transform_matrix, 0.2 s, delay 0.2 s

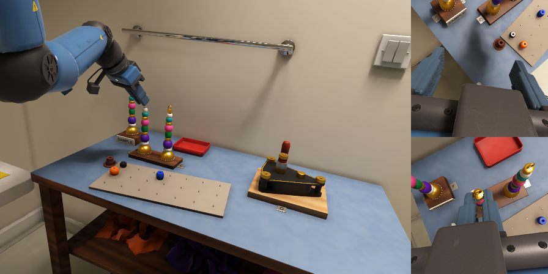R 571 -65 204, 63 -14 -76, -22 -98 0, 13. L 464 120 230, 45 -45 -77, -70 -71 0, 94. Camera -67 -547 399, 86 35 -36, 41 -91 10
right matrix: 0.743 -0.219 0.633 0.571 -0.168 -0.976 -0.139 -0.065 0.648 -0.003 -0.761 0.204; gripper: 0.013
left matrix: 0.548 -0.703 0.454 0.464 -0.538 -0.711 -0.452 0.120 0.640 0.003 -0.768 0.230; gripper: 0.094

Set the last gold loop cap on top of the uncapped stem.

right matrix: 0.694 -0.175 0.698 0.580 -0.124 -0.985 -0.124 -0.057 0.709 -0.001 -0.705 0.211; gripper: 0.000
